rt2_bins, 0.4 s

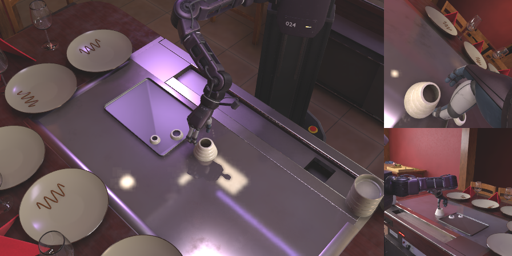R 570 -252 74, 0 0 -100, 87 -50 0, 57, tips 13 5 105, 20 74 105, 5 74 105, -8 34 51, -18 33 46. Base. Camera 1486 -41 1233, -62 -16 -77, -25 97 0

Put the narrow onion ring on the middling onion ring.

0 107 72 120 128 128 128 75 128 128 128 128 128 128 128 128 128 128 128 130 128 128 130 128 128 128
